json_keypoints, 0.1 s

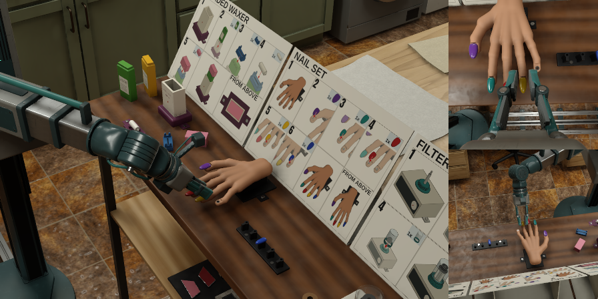R 564 430 83, -1 65 -76, 100 2 0, 18. Camera 1628 -145 1145, -68 40 -62, 52 86 -1
{"arm": {"points": [565.9, 352.5, 174.4, 545.3, 429.9, 83.0, 583.6, 430.5, 82.9]}}

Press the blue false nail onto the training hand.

{"arm": {"points": [600.0, 364.6, 195.1, 577.9, 441.9, 103.7, 619.1, 442.6, 103.6]}}
